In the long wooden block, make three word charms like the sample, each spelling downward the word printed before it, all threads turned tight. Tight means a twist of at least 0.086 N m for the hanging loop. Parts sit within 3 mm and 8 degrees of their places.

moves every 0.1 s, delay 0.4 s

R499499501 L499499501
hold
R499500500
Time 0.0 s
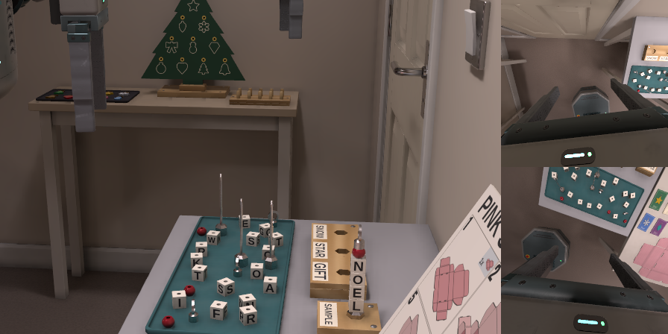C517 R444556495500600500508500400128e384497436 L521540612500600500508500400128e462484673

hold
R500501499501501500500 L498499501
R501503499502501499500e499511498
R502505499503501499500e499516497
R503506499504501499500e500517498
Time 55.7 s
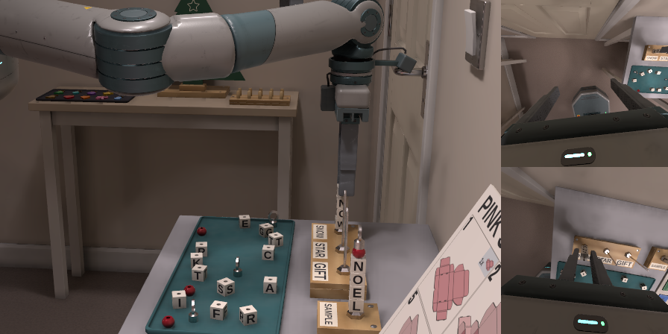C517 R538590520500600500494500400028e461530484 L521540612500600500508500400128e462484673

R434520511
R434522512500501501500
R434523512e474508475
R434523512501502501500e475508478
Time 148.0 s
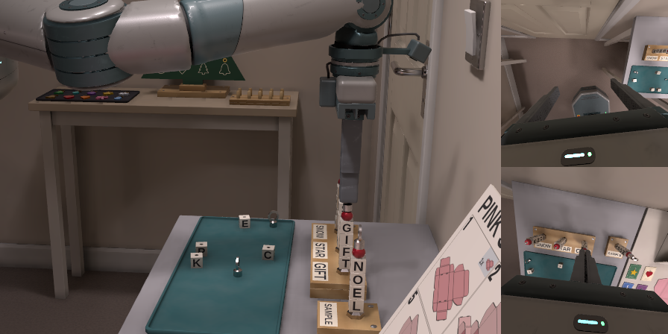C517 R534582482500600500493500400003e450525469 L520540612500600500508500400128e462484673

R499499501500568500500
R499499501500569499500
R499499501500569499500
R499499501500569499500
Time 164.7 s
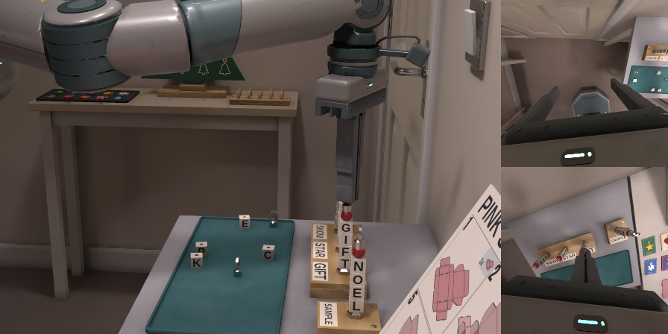C517 R534582482500600500439500421003e450526468 L520540612500600500508500400128e462484673

R499498501500569500500
R498498501500569499500
R498498501499569499500
R499498501499569499500
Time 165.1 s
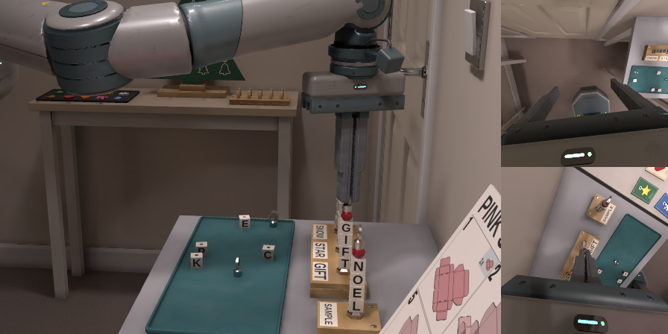C517 R534582482500600500401500487003e450527469 L521540612500600500508500400128e462484673

R499498501500569500500
R499498501500569500500
R499498501500569500500
R499498501499556500500
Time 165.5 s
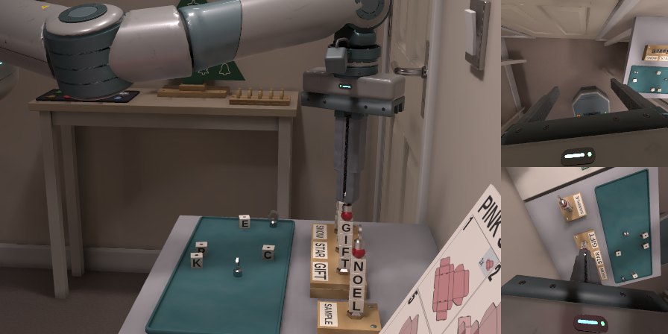C517 R534582482500600500421500561003e450528469 L520540612500600500508500400128e462484673

R499498501500535499500
hold
R499498501500504499500
hold
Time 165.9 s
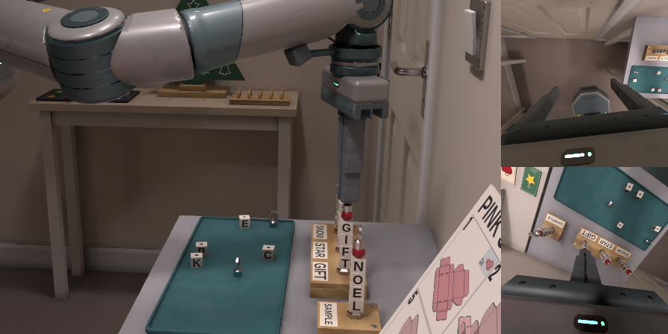C517 R534582482500600500487500599003e451529470 L521540612500600500508500400128e462484673

hold
hold
R499498501500500499521
hold
hold
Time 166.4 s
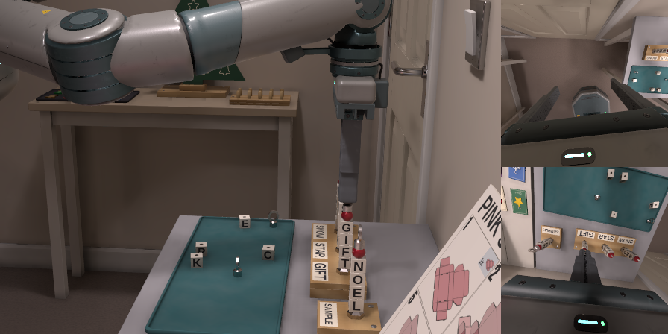C517 R534582482500600500508500600003e451530470 L520540612500600500508500400128e462484673

R498499501
hold
R498499501500485500500
R499499501499463500500
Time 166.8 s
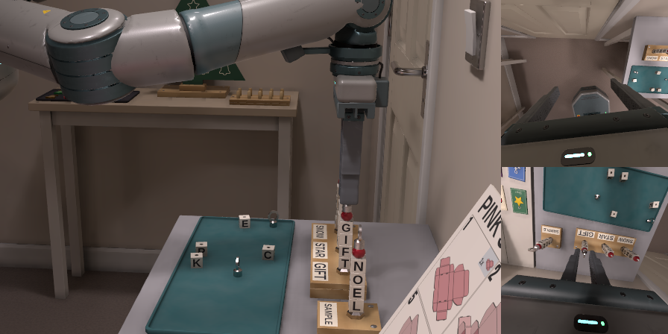C517 R534582483500600500507500600024e451530470 L521540612500600500508500400128e462484673

R499499501499442500500
R499498501500431500500
R498498501500428500500
R498498501500427500500
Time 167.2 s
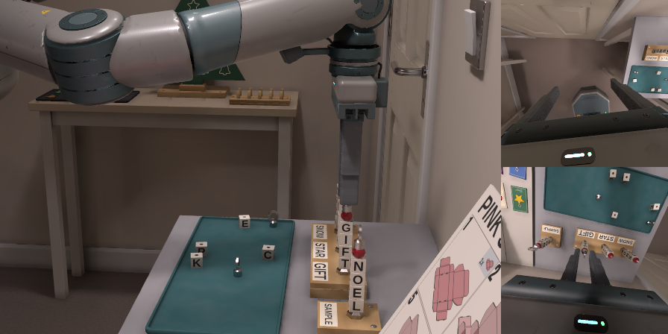C517 R534582482500600500500500600024e450530469 L521540612500600500508500400128e462484673

R499498501500426500500
R499498501500426500500
R499499501500426500500
R499499501500426500500
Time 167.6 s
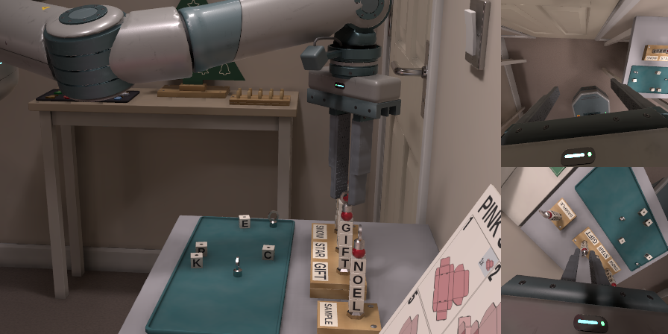C517 R534582482500600500432500573024e450528469 L521540612500600500508500400128e462484673

R498499501500427500500
R499498501500427500500
R499498501500427500500
R499498501500426500500
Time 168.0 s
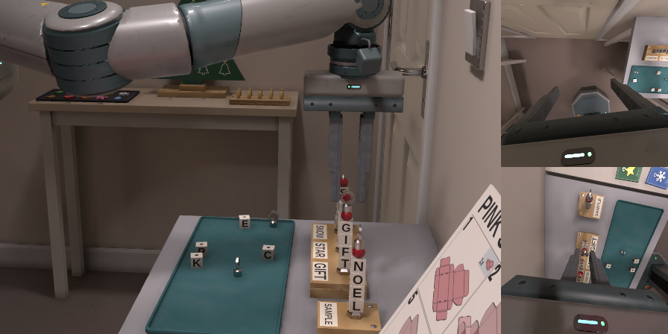C517 R534582483500600500400500498024e450527469 L521540612500600500508500400128e462484673

R498498501499434500500
R498498501499448500500
R498498501500465500500
R499499501500479500500
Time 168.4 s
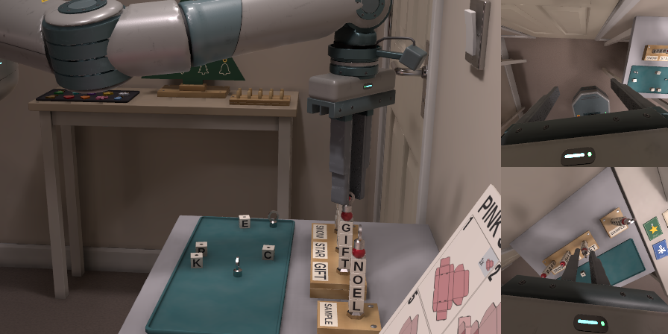C517 R534582483500600500435500424024e450526468 L520540612500600500508500400128e462484673

R499499500500489500500
hold
hold
R498498501500500500476
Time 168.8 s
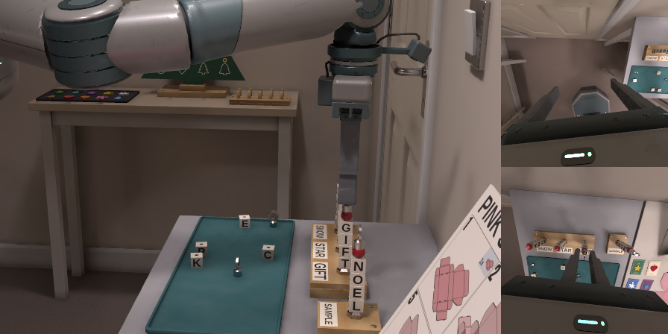C517 R534582483500600500486500401024e450525468 L520540612500600500508500400128e462484673

hold
hold
hold
hold
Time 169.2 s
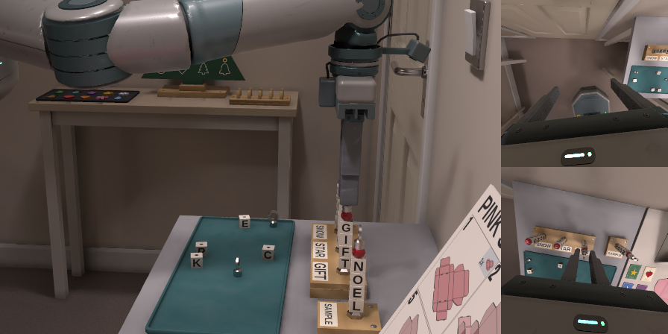C517 R534582482500600500493500400023e450525468 L521540612500600500508500400128e462484673

R499498501500514500500
R499498501500535500500
R499498501500554500500
R499498501500565500500
R499498501500568500500
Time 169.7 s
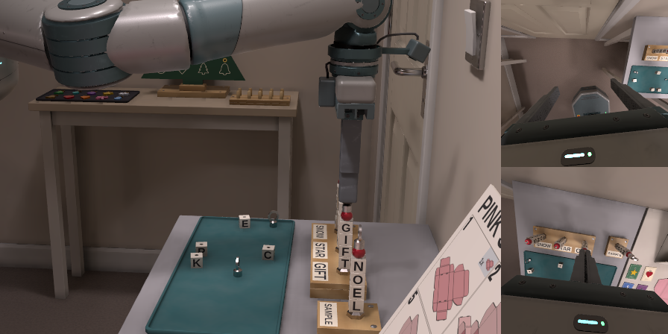C517 R534582482500600500493500400003e450525468 L521540612500600500508500400128e462484673

R499498501500569499500
R499498501499569499500
R499498501499569499500
R499498501500569500500
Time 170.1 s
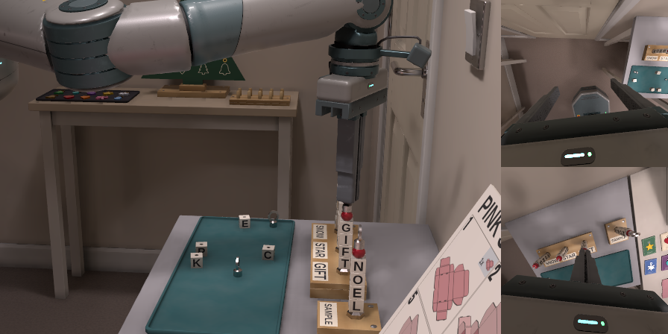C517 R534582482500600500439500421003e450526469 L521540612500600500508500400128e462484673

R499498501500569500500
R498498501500569500500
R498498501499569500500
R498498501499569499500
